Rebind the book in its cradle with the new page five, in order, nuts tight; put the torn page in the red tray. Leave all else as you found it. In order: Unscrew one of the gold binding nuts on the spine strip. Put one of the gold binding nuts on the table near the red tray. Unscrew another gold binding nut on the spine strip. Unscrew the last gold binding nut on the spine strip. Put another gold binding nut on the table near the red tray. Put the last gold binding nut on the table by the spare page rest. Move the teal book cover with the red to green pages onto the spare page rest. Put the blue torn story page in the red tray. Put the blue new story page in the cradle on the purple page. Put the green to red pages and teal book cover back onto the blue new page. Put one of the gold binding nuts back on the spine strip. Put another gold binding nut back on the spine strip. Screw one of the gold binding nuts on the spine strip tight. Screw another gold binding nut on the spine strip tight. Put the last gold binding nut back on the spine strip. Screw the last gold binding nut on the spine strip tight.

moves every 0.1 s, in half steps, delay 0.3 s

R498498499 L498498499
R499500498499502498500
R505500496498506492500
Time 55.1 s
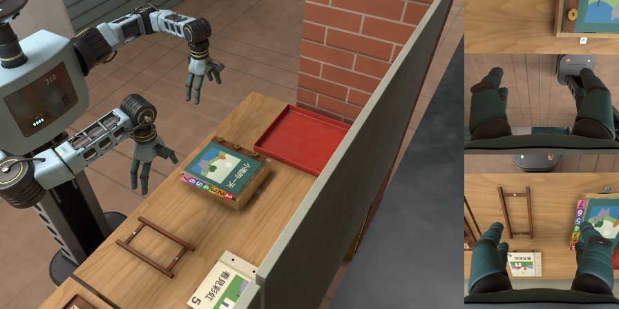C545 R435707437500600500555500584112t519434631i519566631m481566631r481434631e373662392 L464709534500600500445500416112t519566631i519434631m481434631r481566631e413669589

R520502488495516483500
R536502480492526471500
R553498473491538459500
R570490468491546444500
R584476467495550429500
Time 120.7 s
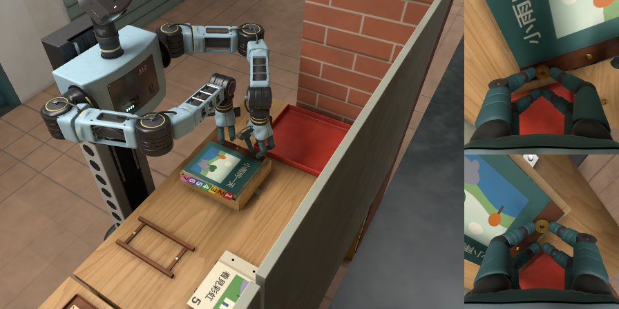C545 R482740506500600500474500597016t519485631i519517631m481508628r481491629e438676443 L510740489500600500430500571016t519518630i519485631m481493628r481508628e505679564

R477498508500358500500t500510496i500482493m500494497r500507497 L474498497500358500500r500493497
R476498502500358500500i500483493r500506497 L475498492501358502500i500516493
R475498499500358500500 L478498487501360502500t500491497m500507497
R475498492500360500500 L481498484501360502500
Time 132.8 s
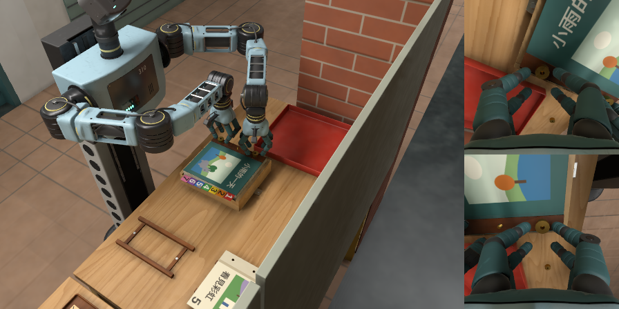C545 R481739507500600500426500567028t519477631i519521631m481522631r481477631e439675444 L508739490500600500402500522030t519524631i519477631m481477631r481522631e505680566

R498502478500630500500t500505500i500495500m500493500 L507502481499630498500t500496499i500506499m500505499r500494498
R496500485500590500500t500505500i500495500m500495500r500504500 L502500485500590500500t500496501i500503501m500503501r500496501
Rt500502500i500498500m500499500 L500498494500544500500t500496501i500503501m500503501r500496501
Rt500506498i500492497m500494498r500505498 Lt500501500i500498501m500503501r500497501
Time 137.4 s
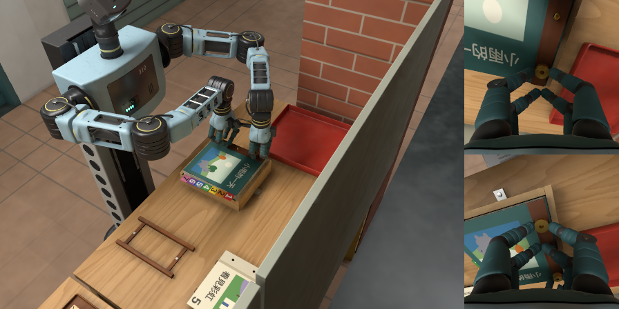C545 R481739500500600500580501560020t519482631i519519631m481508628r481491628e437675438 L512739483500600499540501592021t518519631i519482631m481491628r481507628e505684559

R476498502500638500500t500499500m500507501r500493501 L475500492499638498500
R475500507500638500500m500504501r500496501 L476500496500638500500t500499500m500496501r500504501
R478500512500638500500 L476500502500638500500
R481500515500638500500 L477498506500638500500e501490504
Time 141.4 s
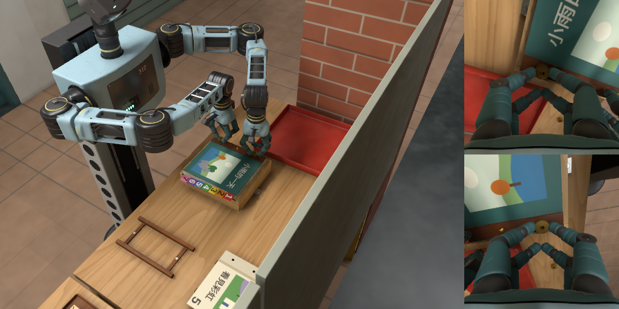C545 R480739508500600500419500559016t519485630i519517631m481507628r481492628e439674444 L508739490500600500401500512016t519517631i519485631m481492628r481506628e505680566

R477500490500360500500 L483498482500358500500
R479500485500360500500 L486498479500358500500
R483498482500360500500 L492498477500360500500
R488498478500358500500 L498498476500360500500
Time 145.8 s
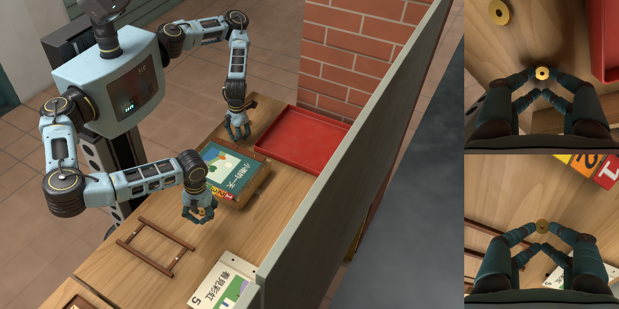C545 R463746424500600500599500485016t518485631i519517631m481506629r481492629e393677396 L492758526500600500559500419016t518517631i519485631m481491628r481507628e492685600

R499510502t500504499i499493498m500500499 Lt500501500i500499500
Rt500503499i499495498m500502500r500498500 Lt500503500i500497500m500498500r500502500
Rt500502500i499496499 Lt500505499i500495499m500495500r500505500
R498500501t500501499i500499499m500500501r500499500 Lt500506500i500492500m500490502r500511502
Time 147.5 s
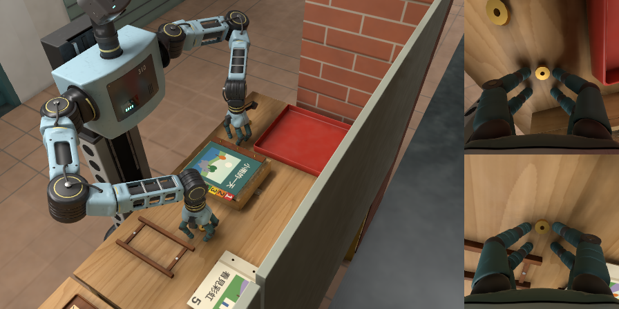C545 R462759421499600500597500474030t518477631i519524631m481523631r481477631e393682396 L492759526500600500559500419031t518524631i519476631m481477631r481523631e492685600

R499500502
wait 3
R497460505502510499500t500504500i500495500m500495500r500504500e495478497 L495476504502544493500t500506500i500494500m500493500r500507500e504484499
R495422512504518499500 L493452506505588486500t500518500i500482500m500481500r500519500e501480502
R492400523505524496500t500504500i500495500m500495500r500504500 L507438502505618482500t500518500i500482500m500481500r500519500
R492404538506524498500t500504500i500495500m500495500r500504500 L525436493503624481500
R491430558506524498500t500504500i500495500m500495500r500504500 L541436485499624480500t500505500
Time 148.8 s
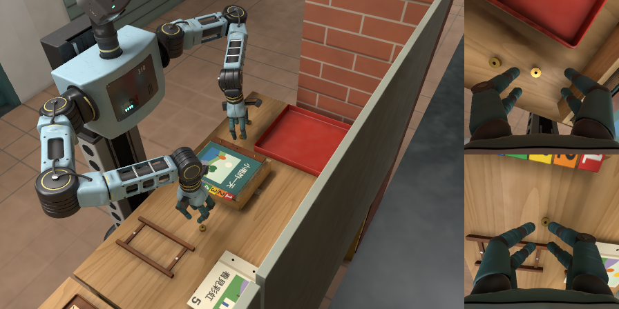C545 R461740428502600503591500458016t518484631i519516631m481516631r481483631e391675395 L496746525512599497480499402067t518542631i519459631m481458631r481542631e491681602

R492502548504510499500t500504500i500495500m500495500r500504500 L482486474482624488500
R495502535502508499500t500504500i500495500m500495500r500504500 L477498469481618493500
R496502524502506499500t500504500i500495500m500495500r500504500 L482504463481610497500
R497502513t500504500r500504500 L493504458484596500500
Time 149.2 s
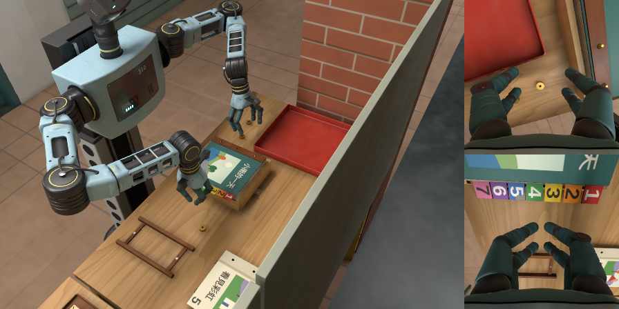C545 R460739441503600504586500449006t518489631i519511631m481510631r481488631e395675397 L501738520513597479416499446069t518543631i519458631m481457631r481543631e487678607

Rt500504500r500504500 L501504458484584502500e532504464
Rt500501500i500498499m500498499r500501500 L507504463488568503500
Rt500504498i500492497m500493497r500505498 L508502469490554501500
Rr500506498 L504502476494540500500
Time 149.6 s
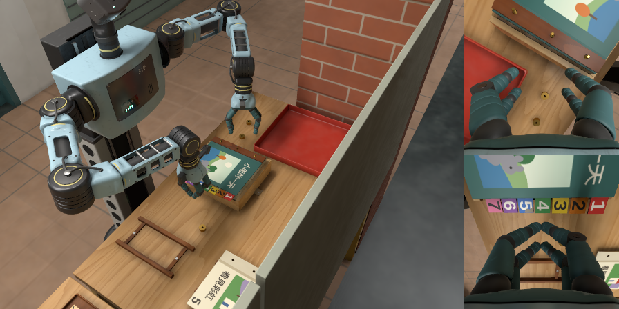C545 R460739446503600505583500445000t518493631i519506632m481506632r481491631e397675397 L498738513495594465401499513069t518543631i519458631m481457631r481543631e487679607

L502500483496528501500
L500500492498516501500
hold
Ri500494497
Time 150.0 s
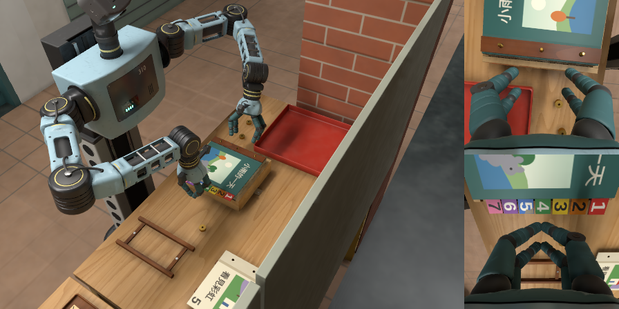C545 R460739446503600506584500445000t518494631i519506632m481505631r481492631e397675397 L499739507480591464413500549069t518543631i519457631m481457631r481543631e492680601

Rm500495497r500505497 L498498501
Rt500503498
hold
Rt500503499r500504498
Rt500503499i500495497m500495498
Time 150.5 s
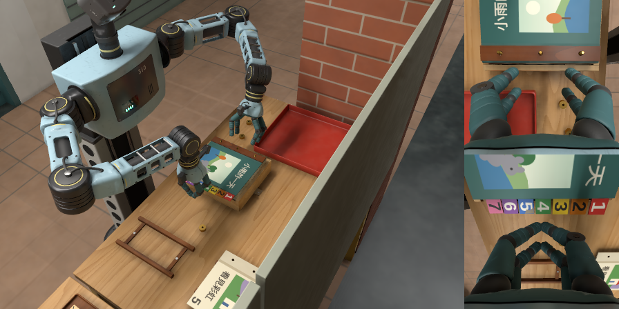C545 R460739447503600506584500445000t518493631i519506631m481505631r481492631e397675397 L499739506477591465416500555069t518543631i519457631m481457631r481543631e493680599

Ri500495498
Rt500503499
hold
R498500501 L498502499
R499512502t500502499 L498514499
R501528504i500495498m500496498 L497528497498500501500
R502538506 L496538495
R503538503499500498500i500496498 L496538495
R501526504 L495530495
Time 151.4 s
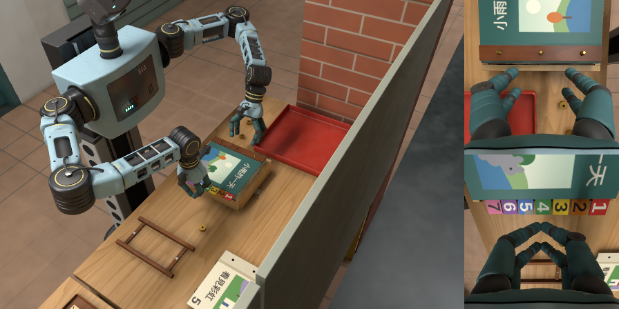C545 R460741447503600506584500445000t518493631i519505631m481505631r481492631e397676397 L499741506477591465416500555069t518543631i519457631m481457631r481543631e493680599

R501516504r500503499 L495516495
R503506512 L491506490
R509502516t500504498i500493497m500493497r500506497 L488502487
R508500514t500507496i500488494m500488494r500511495 L488502487
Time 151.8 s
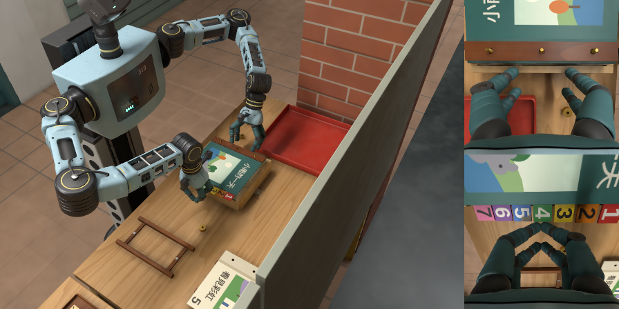C545 R461747448504600505584500445000t518493631i519505631m481505631r481492631e399678398 L499747505476590464416500555069t518543631i519457631m481457631r481543631e494682598

R507498511t501509496i500486493m500486493r500513494 L489500489
R505492511t501510496i500485492m500485492r500515493 L489494491
R505486511t501511496i500484492m500484492e507490502 L491488490t501499501
R505484511e507490502 L491484490t502499501
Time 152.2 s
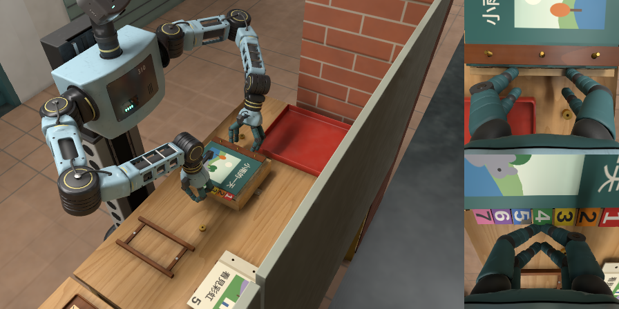C545 R461747448503600505583500445000t518493630i519505631m481504631r481493630e400679399 L498747504477591464416500554070t518543631i519457631m481457631r481543631e494683597

R505484511t501511495r500515493e507490502 L489482491
R506488513i500483492 L492486494
R507492517r500516492 L495492497t503500500
Ri500483491 L499496504
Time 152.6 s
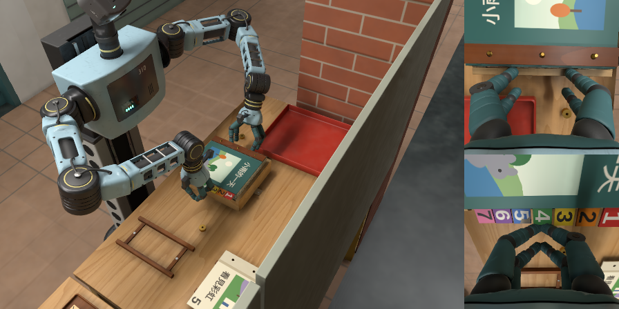C545 R461746448503600505583500445000t518494631i519505631m481504631r481493630e400678399 L498746504477591465416500554070t517543632i519457631m481457631r481543631e494682597

L503498512t503500499
R506494515 L503502512505502496500
L503506510514500490500
L502508506518500489500t499500500
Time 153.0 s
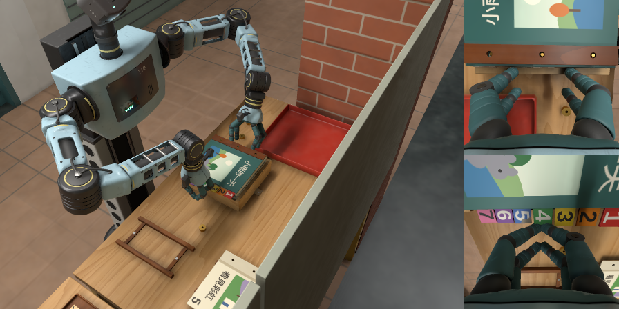C545 R462745449503600505583500445000t518494631i519505631m481504631r481493631e401677399 L499745504477591465416500555070t518543632i519457631m481457631r481543631e494682598

L501508504516500489500
L498506501t498500500
L496502499
L494500493
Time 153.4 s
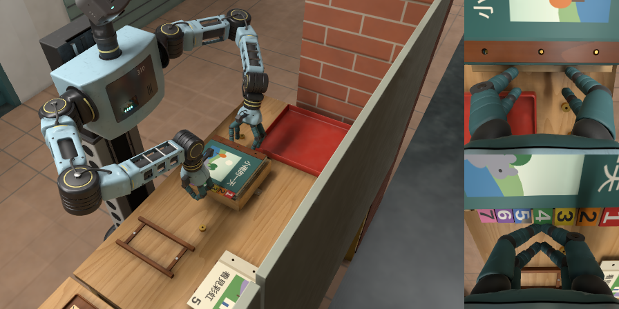C545 R462745449504600505583500445000t518494631i519505631m481504631r481493631e401677399 L499746505482594472416500555069t520543631i519457631m481457631r481543631e495682596

L491500490500500500500
R506496513 L491498490
R503496512 L489496489
R503494512 L489494491
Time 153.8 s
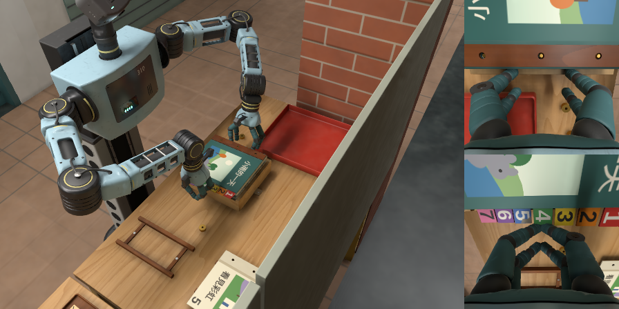C545 R462745449503600505583500445000t518494631i519505631m481504631r481493631e402677399 L498747504484595475416500555069t518543631i519457631m481457631r481543631e496682593

R503492512 Lt502500501
L492494492
hold
hold
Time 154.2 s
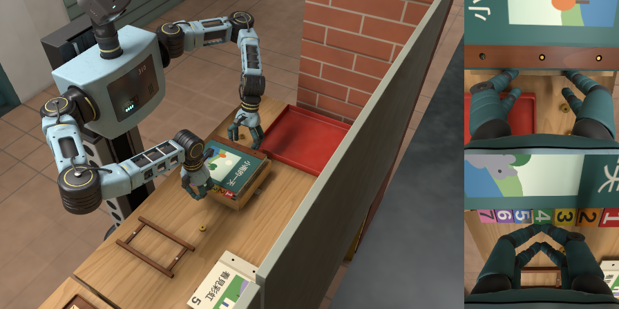C545 R462745449503600505583500445000t518494631i519505631m481504631r481493631e401677399 L498746504484596475416500554069t517543631i519457631m481457631r481543631e497682592

hold
Lt503500500i500499500
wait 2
R505478511504498499500 L489480491t503500499
R505462511504498501500 L489464491501500502500
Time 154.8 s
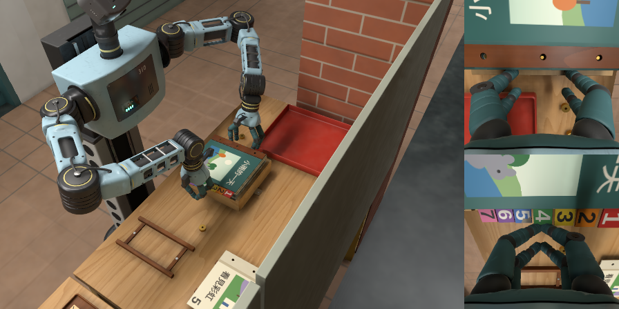C545 R461745449503600505583500445000t518494631i519505631m481504631r481493631e401677399 L498746504484596475416500555069t518543632i519457631m481457631r481543631e497682592

R503452512504498501500 L489454491501500504500
R500452508504498501500 L488452487502500506500
R493458496 L479460475t502499500e514488474
R481464482 L467466461e518486466
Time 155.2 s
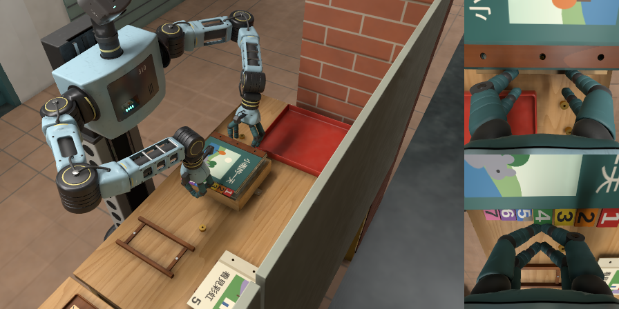C545 R462741449502600506583501445000t518494631i519505631m481504631r481493631e401676399 L498742504483596476416499555070t519543631i519457631m481457631r481543631e497681592

R471472471 L457474449
R465476462 L451478441500500500500t502499501
R459484455 L444484432501500498500i500499500
R455492448 L441492427501500498500
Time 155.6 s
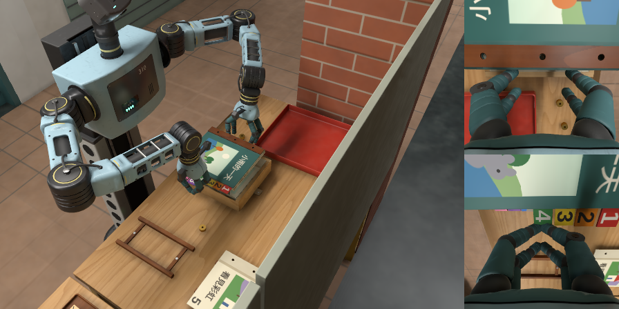C545 R459734446502600506583502445000t518494631i519505631m481504631r481493631e397673397 L496736501481596477416497555069t519543630i519457631m481457631r481543631e498679590

R452500445 L438498424503500497500
R449504443 L435502422503500497500
R449506443e426498495 L435504420503500497500t501500500
R449508443 L435504420503500497500i500499500
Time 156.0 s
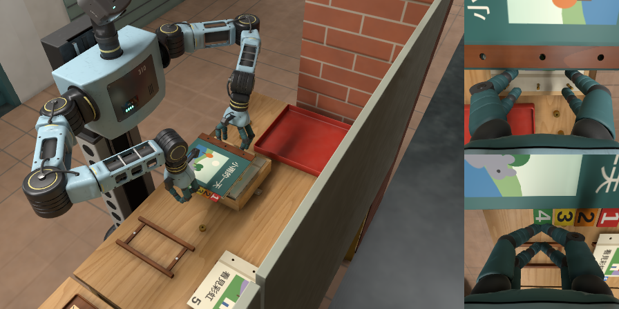C545 R451733435502600507583502445000t518494631i519505631m481504631r481493631e385673394 L487734490483596479416497555069t519543631i519457631m481457631r481543631e502679580

R449508443 L435504422503500497500
R449506443 L435504422503502495500
R449506443 L435504422503502495500t502500500
R449506443 L435504422503502497500
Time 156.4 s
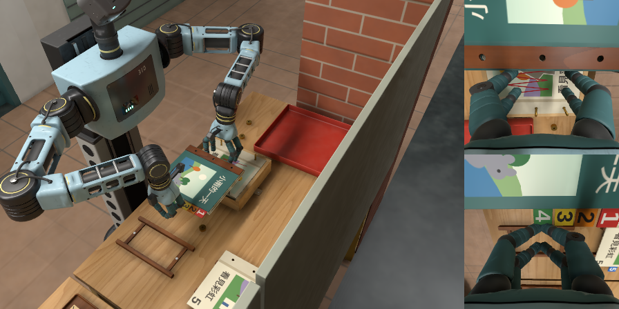C545 R441734423502600507583502445000t518494631i519505631m481504631r481493631e370674393 L478735478485597484416496555070t518543631i519457631m481457631r481543631e505679563

R449508443 L435504422503500497500
R449508443 L435504422503500497500
R449506443 L436504424503500497500
R452508445 L436506426501502498500t503500500
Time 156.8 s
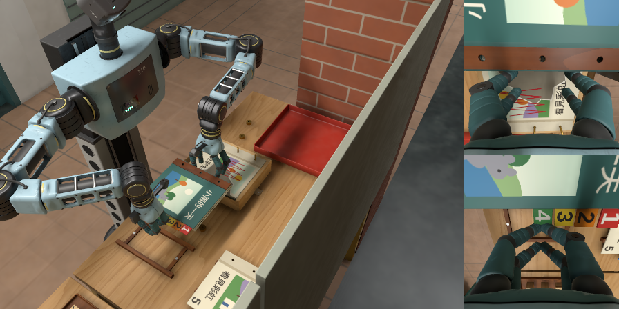C545 R431736410502600507583502445000t518494631i519505631m481504631r481493631e356675395 L468737465488599488416496555070t518542631i519457631m481457631r481543631e503679545

R452512447 L437510428501502498500
R455518450 L440516431501500498500
R461528457500500500500 L446526438499500498500t502501500
R468536465 L452534445
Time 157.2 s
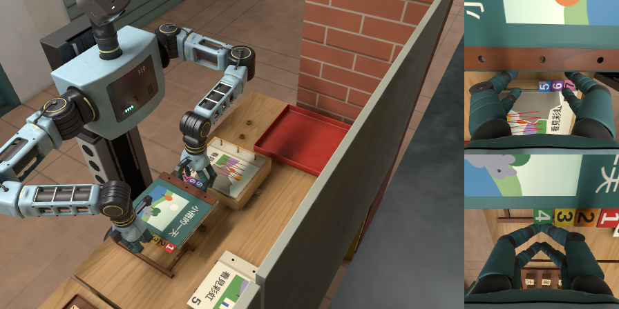C545 R420739396502600507583502445000t518494631i519505631m481504631r481493631e343676399 L457739451491599493417496555070t519542631i519457631m481457631r481543631e495680524

R474544474 L460542453
R478550479 L464548460496500501500
R481552482 L467550463
R484550486 L468550467t502500499
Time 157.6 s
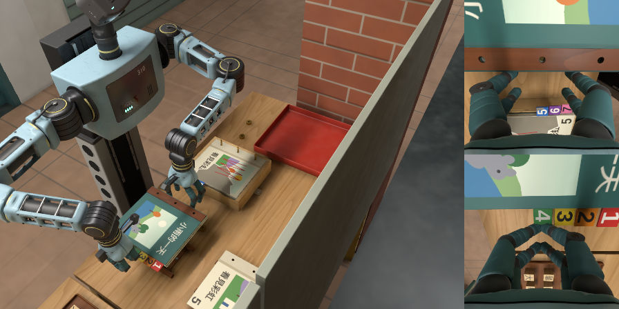C545 R413744387502600507583503444000t518494631i519505631m481504631r481493631e339676401 L450744442492600494416497555070t519543631i519457631m481457631r481543631e488682515

R492538494 L477538475
R499526504 L484526486i500500501
R505516511 L490514492
R506512515 L490510494
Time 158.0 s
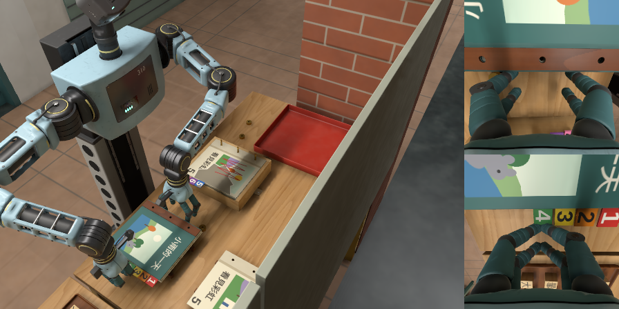C545 R409754382501600507583503444000t518494631i519505631m481504631r481493631e338677402 L446754437493600495416497555070t519543631i519457631m481457631r481543631e482686509

R508508514 L490506494
Li500500499
R508498512502498499500
Lt501500501
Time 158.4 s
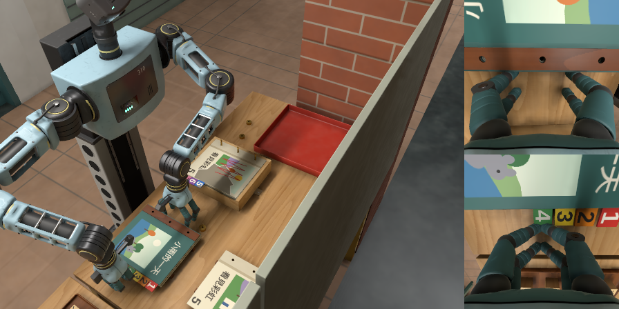C545 R408758381501600507583503444000t518494631i519505631m481504631r481493631e339677401 L445758436493600494416497555070t519543630i519457632m481457631r481543631e480689509

Li500499500
R506498513 L493496496t501502501i500497500m500498500r500502500
R500498506499498496500t501507497i500488494m500489495r500511495 L497496503496500499500
R496498499498498492500t501501499i500498498m500499498r500503498 L500496508495502497500i500497500
